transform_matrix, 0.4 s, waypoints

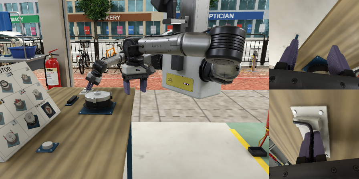R 424 -514 28, 42 -26 -87, -71 50 -49, 4. L 453 122 169, 0 0 -100, 99 -15 0, 60. Base. Camera 886 799 399, -52 -81 -27, -84 54 -1
right matrix: -0.565 -0.708 0.424 0.424 -0.824 0.505 -0.256 -0.514 -0.033 -0.494 -0.869 0.028; gripper: 0.004
left matrix: 0.152 0.988 0.003 0.453 0.988 -0.152 -0.003 0.122 -0.002 0.004 -1.000 0.169; gripper: 0.060
base: 0.000 0.000 0.000

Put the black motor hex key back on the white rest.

right matrix: -0.565 -0.708 0.423 0.424 -0.824 0.505 -0.256 -0.515 -0.032 -0.493 -0.869 0.026; gripper: 0.000
